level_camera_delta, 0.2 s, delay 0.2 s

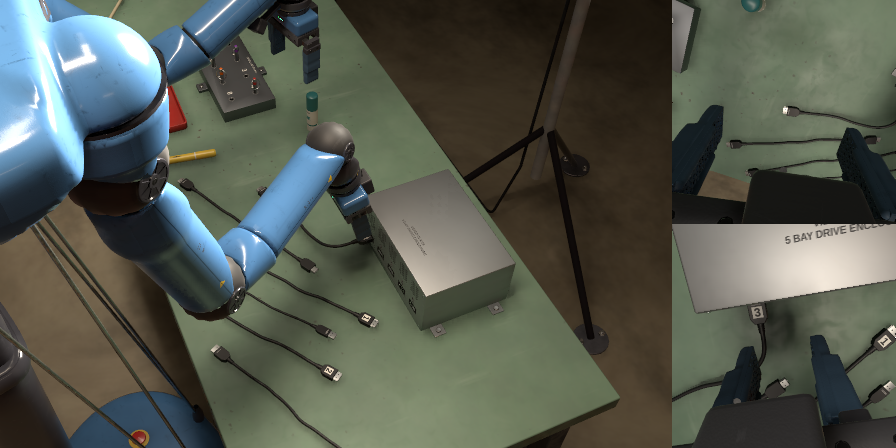R 48 1208 1000, 22 97 9, 42 -1 -91, 42. L -68 1062 1271, 0 100 0, 61 0 -79, 94. Base. Camera 1335, 1 77 64, 100 -1 0

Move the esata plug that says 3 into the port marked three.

R489541526502502498501 L500500500 B500500500
